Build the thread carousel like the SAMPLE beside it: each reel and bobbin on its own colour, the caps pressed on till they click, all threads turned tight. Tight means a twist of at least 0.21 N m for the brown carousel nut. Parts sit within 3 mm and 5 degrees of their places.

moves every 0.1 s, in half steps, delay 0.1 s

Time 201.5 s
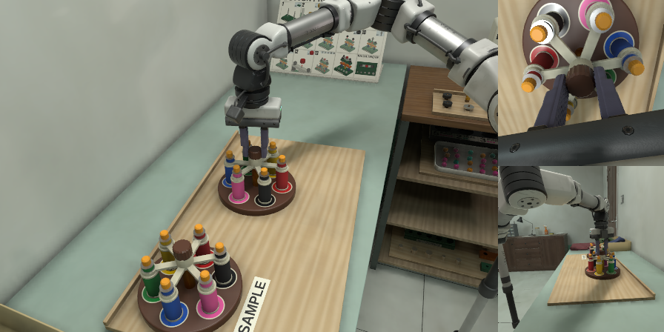C536 R501618421500600499402501520029e578553468

hold
R500500500500502500517
hold
hold
hold
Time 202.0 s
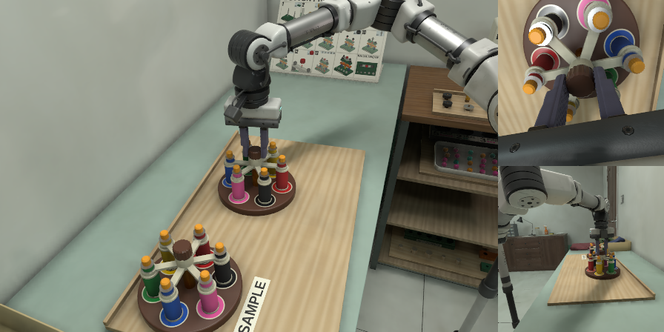C536 R501618421501600499403501523030e578553468

hold
hold
R500498500
R500488500
R500470500
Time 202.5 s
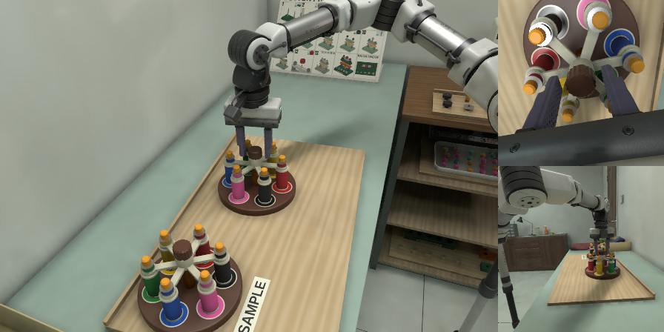C536 R501618421501600499403501523046e578553468

R502438500e505480495
R506412497500500500540e504490499
R523400494500500500540e514484501
R543404490500500500540e529468501
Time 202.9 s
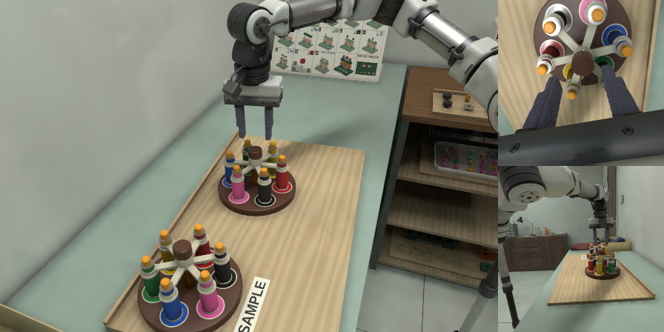C536 R501604421500600499403501524046e579550467

R564414484502500500540e543458504
R572430482502500500540
R559460487500500498540
R537486491500500498534
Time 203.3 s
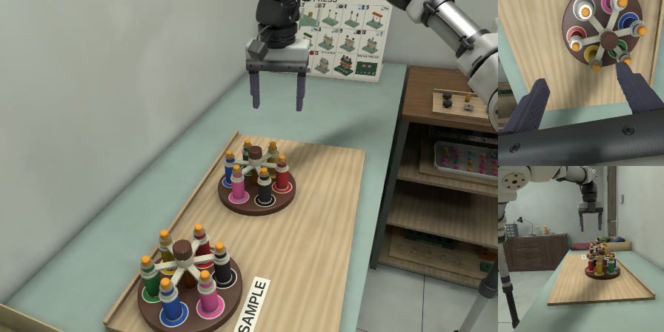C536 R514587418500600500403500524083e587542468

R516498497
hold
hold
hold
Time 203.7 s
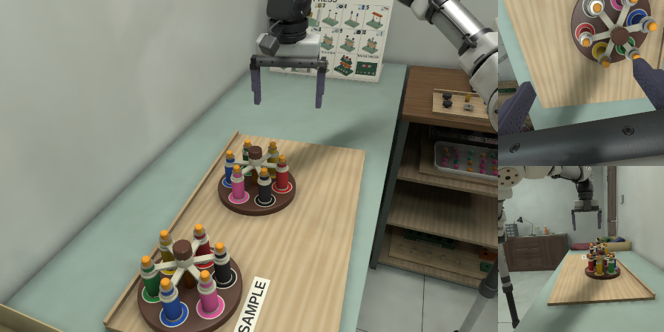C536 R518586417500600500403500524110e590541469

hold
hold
hold
hold
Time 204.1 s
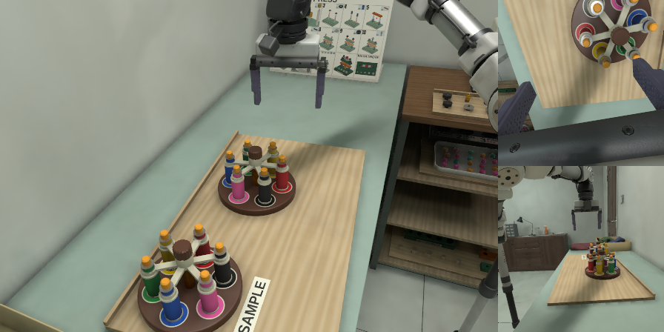C536 R517586417501600500403501524110e590541469

hold
hold
hold
hold
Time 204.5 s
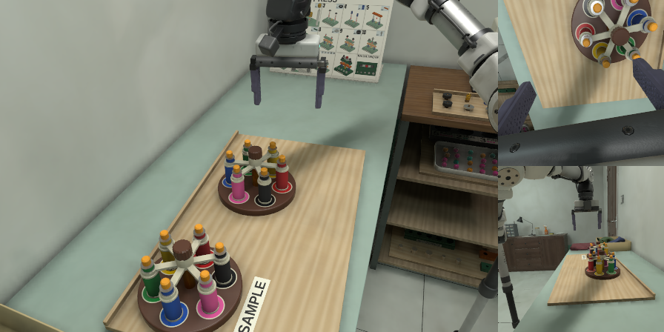C536 R517586417501600500403501524110e590541469

done
